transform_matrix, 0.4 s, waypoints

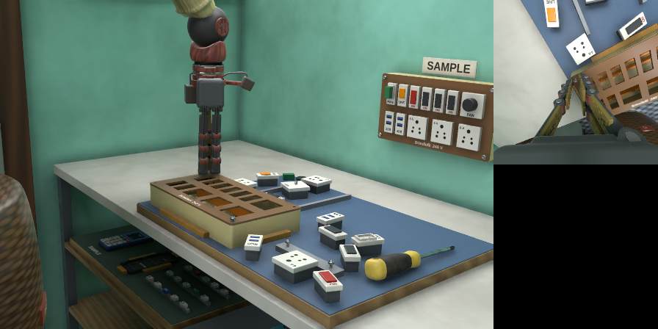R 507 316 86, 1 1 -100, -4 -100 -1, 15. Camera 304 -818 380, 24 94 -25, 97 -24 2
matrix: 0.999 -0.038 0.005 0.507 -0.038 -0.999 0.009 0.316 0.005 -0.009 -1.000 0.086; gripper: 0.015

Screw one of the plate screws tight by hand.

matrix: 0.954 0.300 0.007 0.507 0.300 -0.954 0.010 0.313 0.010 -0.008 -1.000 0.085; gripper: 0.008
